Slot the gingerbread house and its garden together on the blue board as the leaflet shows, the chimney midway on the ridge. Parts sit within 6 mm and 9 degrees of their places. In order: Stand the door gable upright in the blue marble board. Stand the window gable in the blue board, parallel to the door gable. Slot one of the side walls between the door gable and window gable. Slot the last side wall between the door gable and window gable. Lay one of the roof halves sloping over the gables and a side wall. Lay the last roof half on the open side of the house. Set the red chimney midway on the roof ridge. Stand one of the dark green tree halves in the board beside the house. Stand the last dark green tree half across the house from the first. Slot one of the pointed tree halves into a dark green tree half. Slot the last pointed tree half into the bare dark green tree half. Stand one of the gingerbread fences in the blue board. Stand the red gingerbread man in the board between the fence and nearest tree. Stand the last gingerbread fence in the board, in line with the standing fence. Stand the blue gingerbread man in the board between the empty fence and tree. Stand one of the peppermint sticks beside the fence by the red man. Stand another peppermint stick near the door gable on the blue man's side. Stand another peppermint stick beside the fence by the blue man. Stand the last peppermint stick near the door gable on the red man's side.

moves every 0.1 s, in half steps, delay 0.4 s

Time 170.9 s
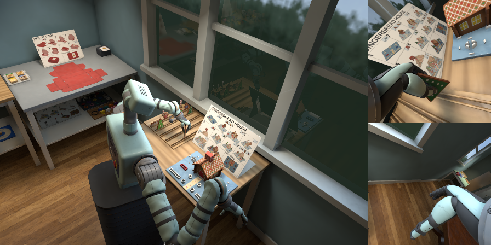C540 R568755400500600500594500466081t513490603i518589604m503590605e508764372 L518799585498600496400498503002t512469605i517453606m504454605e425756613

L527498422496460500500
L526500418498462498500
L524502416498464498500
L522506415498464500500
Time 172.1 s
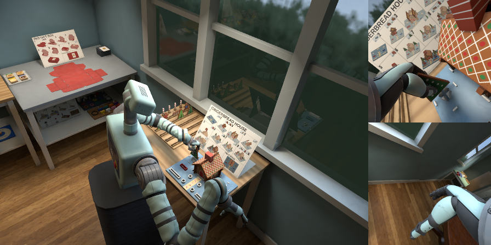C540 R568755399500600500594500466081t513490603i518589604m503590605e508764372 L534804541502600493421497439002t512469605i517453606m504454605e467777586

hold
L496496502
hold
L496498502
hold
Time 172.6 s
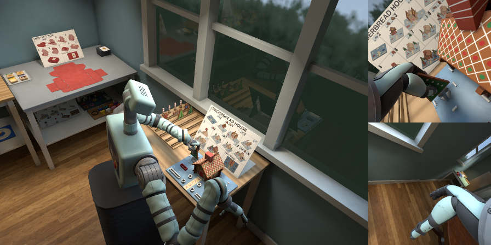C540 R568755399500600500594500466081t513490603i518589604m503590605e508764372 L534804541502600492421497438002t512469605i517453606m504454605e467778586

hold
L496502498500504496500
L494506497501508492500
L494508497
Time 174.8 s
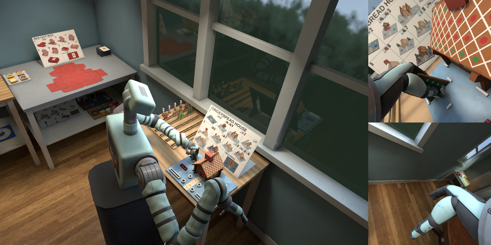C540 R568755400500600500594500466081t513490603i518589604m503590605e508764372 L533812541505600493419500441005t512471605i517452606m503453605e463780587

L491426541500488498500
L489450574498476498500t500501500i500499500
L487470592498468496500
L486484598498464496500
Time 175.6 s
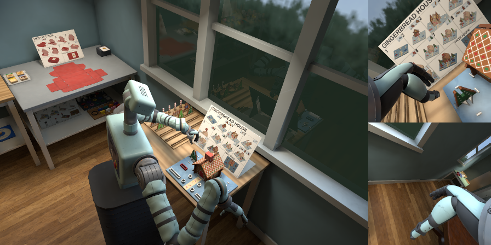C540 R568755400500600500594500466081t513490603i518589604m503590605e508764372 L531790555509599492429500430021t512478605i517443606m503444605e462773594

L488496582500464496500
L490496580499462494500
L490496580499462494500
L490498580499462494500
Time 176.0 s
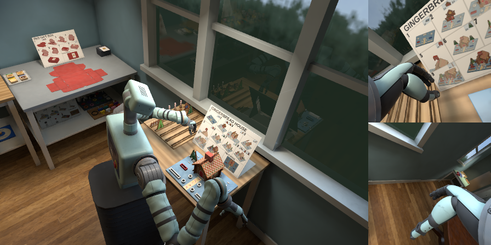C540 R568755400500600500594500466081t513490603i518589604m503590605e508764372 L529789576514599492452500413021t512478605i517443606m503444605e454771600

L489498578501464494500
L489496578501464494500
L489498576501462494500
L489498578501462494500
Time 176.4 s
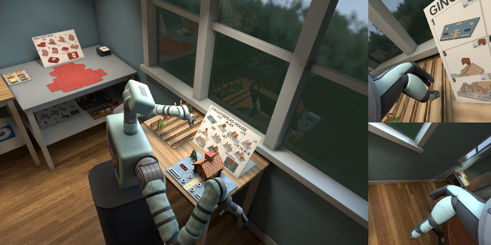C540 R568755400500600500594500466081t513490603i518589604m503590605e508764372 L527788594520598495478500402021t512478605i517443606m503444605e449768604

L490498580501464494500
L490498580501464494500
L490500582503464494500
L490502586503462494500
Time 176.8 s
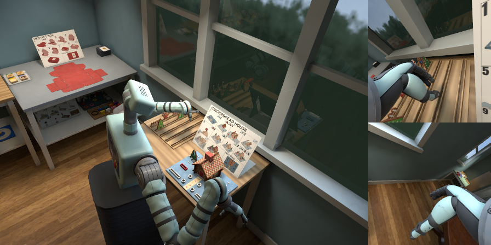C540 R568755400500600500594500466081t513490603i518589604m503590605e508764372 L526788611524597501506500400021t512478605i517443606m503444605e447766606

L489502588503462496500
L489504590505464495500
L489508590505466495500
L490510584503470496500
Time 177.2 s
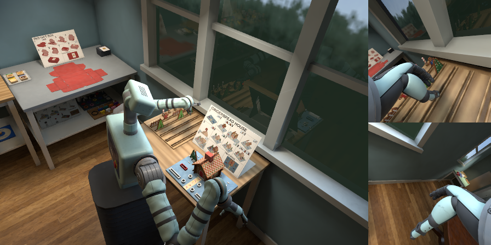C540 R568755400500600500594500466081t513490603i518589604m503590605e508764372 L524789629527596509533499406021t512478605i517443606m503444605e447764607

L496516563504480498500
L499522538504488498500
L500514516
hold
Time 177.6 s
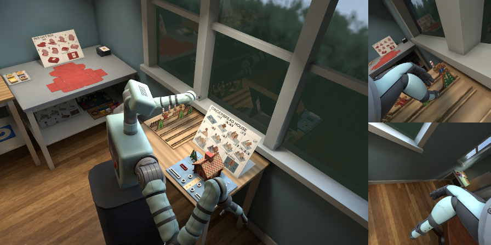C540 R568755400500600500594500466081t513490603i518589604m503590605e508764372 L522790649527595518558500419021t512478605i517443606m503444605e452761607

L498498498
hold
hold
L498498500
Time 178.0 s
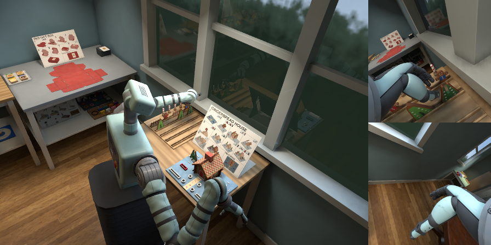C540 R568755400500600500594500466081t513490603i518589604m503590605e508764372 L522795659526594523567500426021t512478605i517443606m503444605e456759606

hold
Le509518489
Le515532478
Le517534474
L498498498e517528476
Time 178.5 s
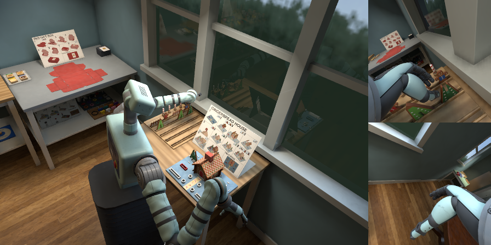C540 R568755400500600500594500466081t513490603i518589604m503590605e508764372 L522795659526594523567500425021t512478605i517443606m503444605e456759606

Le510516487
hold
hold
hold
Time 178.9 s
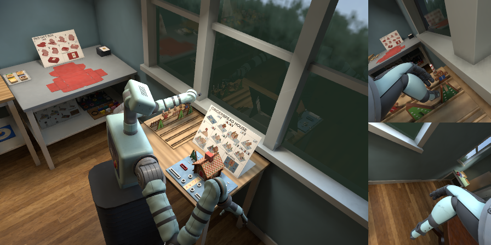C540 R568755400500600500594500466081t513490603i518589604m503590605e508764372 L522795659526594523566500425021t512478605i517443606m503444605e458764602

L503518506
L509542511
L516556514
L516560514
L514554512
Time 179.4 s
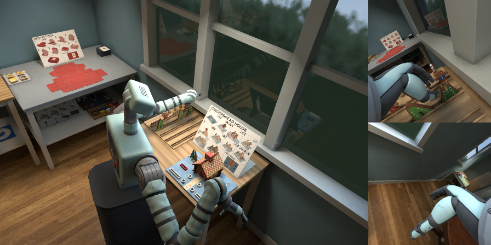C540 R568755400500600500594500466081t513490603i518589604m503590605e508764372 L522795659526594523567500425021t512478605i517443606m503444605e459766601

L509540511500500500500
L505520505
L498504500
hold
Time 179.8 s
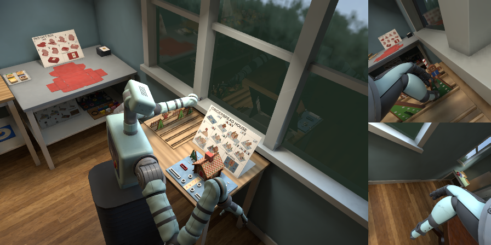C540 R568755400500600500594500466081t513490603i518589604m503590605e508764372 L525807662526594523567500425021t512478605i517443606m503444605e464765599

hold
hold
hold
hold
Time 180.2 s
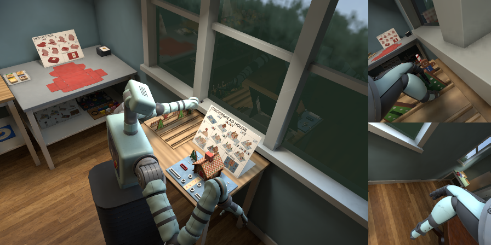C540 R568755400500600500594500466081t513490603i518589604m503590605e508764372 L527813664525594523567500425021t512478605i517443606m503444605e468763597

L498496498
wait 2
Lt501493500i500504500m500504501
Lt500495500i501504500
Lt500494500
Lt501493499i501504500m500504500
Lt501493499m500504500
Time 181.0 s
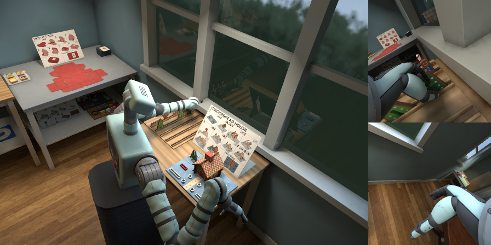C540 R568755400500600500594500466081t513490603i518589604m503590605e508764372 L527813664525594523567500425021t512478605i517443606m503444605e467764597

Li500503500m500504500
Li499503500m500505499
Lt500495500i499503500m500505499
Lt500493499i499503500m500506498
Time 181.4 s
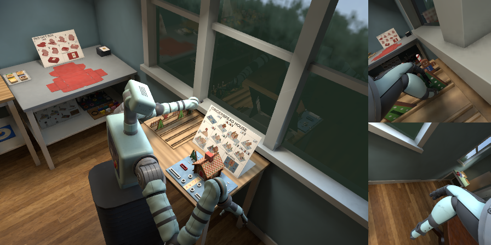C540 R568755400500600500594500466081t513490603i518589604m503590605e508764372 L527813664525594523567500425010t513471605i518448606m503448606e467764597

Lt500492498i500503499
Lt500490497i500504499
Lt499492497
L498496498t499493497
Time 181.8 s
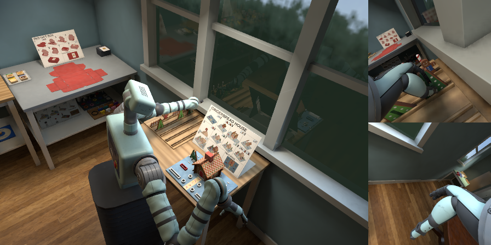C540 R568755400500600500594500466081t513490603i518589604m503590605e508764372 L527812664525594523567500425004t513468605i518451606m503452606e467764597

L498484498
L498472500
L496464500
L496462498
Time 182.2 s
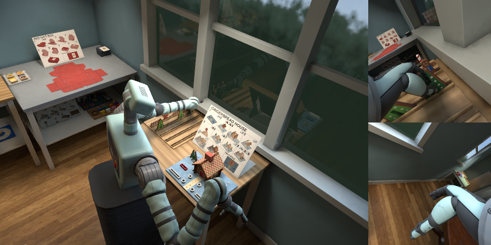C540 R568755400500600500594500466081t513490603i518589604m503590605e508764372 L527812664525594523567500425003t513467605i518451606m503452607e467764597

L498476498
hold
hold
hold
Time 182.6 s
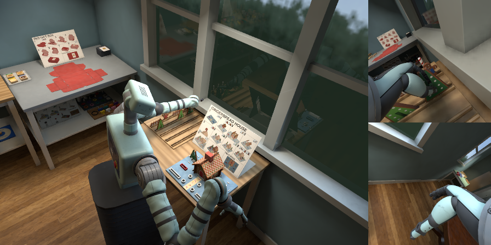C540 R568755400500600500594500466081t513490603i518589604m503590605e508764372 L527808664525594523567500425003t512467604i518451606m503452606e466763598

L498470498
L498442496
L499420490e497482512
L502408484
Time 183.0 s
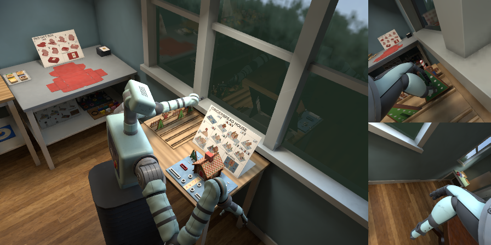C540 R568755400500600500594500466081t513490603i518589604m503590605e508764372 L527805663525594523567500425003t512467604i518451606m503452606e466763598

L505400475
L508400465
L513404454
L514408446e546496466
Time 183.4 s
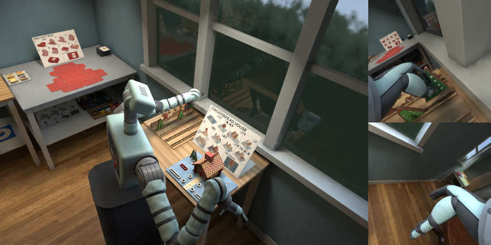C540 R568755400500600500594500466081t513490603i518589604m503590605e508764372 L527792662526594523567500425003t512467604i518451606m503452606e465761600

L517414438500502500500e562504446
L518420431500504502500e568504433
L521428425502512502500e566502428
L522432419502520502500e558500427
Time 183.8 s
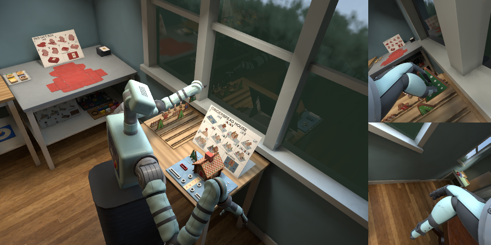C540 R568755400500600500594500466081t513490603i518589604m503590605e508764372 L530771654526594523566500425003t512467604i518451606m503452606e469759599

L522440415500524502500e551498425
L521446411500528502500e547498424
L525452408502530502500e541496424
L525458408502530502500
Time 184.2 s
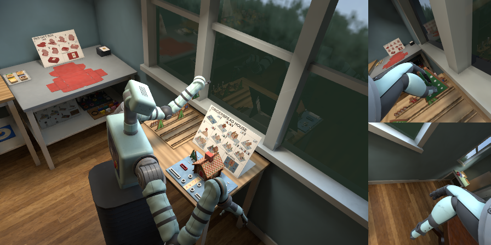C540 R568755400500600500594500466081t513490603i518589604m503590605e508764372 L534755639528594522561500421003t512467604i518451606m503452606e483760585

L525462406502532502500
L525468404502534502500
L527472404502536502500e514496446
L527478404500536500500e510498450
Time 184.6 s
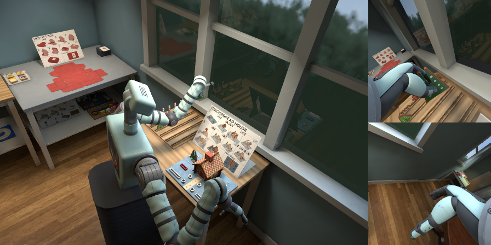C540 R568755400500600500594500466081t513490603i518589604m503590605e508764372 L539745621530594517545502411003t512467604i518451606m503452606e493760569

L526482402500536500500
L526486402502536500500
L526490402502536500500
L526496402500536500500
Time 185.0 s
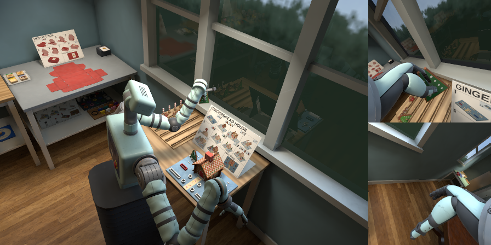C540 R568755399500600500594500466081t513490603i518589604m503590605e508764372 L545738600533594511521504402003t512467604i518451606m503452606e497759556

L526500402500538500500e498506466
L526504402502538498500e495510478
L527510404502536498500e494512485
L527514404500536498500e493510495
